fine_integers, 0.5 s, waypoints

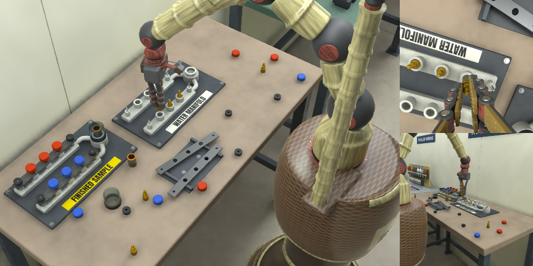R 602 198 996, -1 0 -100, -43 90 0, 10. Base. Camera -358 1042 2297, 44 -48 -76, -74 -67 0
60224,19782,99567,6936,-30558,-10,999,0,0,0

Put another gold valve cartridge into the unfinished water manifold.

60301,19766,98346,6957,-30606,36,5,-4,-1,-1
